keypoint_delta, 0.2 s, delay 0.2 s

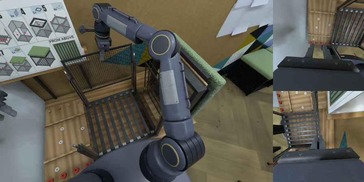R -193 454 544, -24 97 -9, -38 -1 92, 4. L -469 420 189, 0 100 0, 92 0 38, 30. Base. Camera 881, 0 82 58, 100 0 0

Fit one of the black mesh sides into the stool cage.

R500599501498499505501499496 L500500500500500500500500500 B500500500
